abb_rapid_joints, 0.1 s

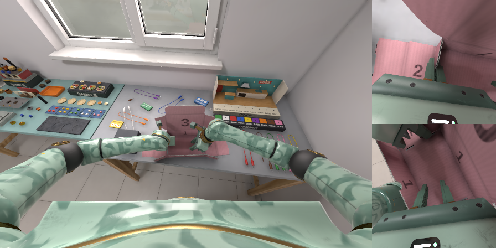R joints 41 28 -71 92 74 -66 -5, 407 -35 41, 9 47 -88, 98 -22 -1, 31. L joints 47 28 -88 94 42 -81 104, 444 109 18, 46 0 -89, 1 -100 0, 2. Torso joints 425. Base. Head 0 54. Camera 109 0 652, 58 0 -81, 0 -100 0
T_ROB_R: MoveAbsJ [40.8,27.9,-70.6,91.7,73.9,-65.8,-4.6], vmax, fine, tool0;
T_ROB_R: g_MoveTo 30.8;
T_ROB_L: MoveAbsJ [47.4,27.7,-87.9,94.2,41.8,-80.7,104.2], vmax, fine, tool0;
T_ROB_L: g_MoveTo 2.2;
Set_torso [424.6];
Set_base [0.0,0.0,0.0];
Set_head [0.1,54.4];

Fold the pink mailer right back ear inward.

T_ROB_R: MoveAbsJ [40.2,30.4,-69.1,92.6,75.3,-66.3,2.4], vmax, fine, tool0;
T_ROB_R: g_MoveTo 26.8;
T_ROB_L: MoveAbsJ [46.8,27.1,-88.5,91.9,39.7,-78.3,103.8], vmax, fine, tool0;
T_ROB_L: g_MoveTo 0.0;
Set_head [0.2,54.4];
